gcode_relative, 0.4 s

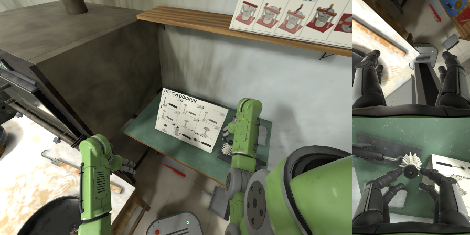R 419 -413 149, 0 -1 -100, 47 88 -1, 37, tips 19 -26 147, 18 26 147, -18 25 146, -18 -25 146. L 394 201 129, 0 0 -100, 0 -100 0, 126, tips 18 74 147, 18 -74 147, -18 -74 147, -18 74 147. Base. Camera 107 -20 813, 62 -15 -77, -24 -97 0

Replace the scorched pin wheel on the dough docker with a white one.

T1 G91 G1 X-0.9 Y14.9 Z-0.6 A0.1 B0.2 C49.7 S36.8
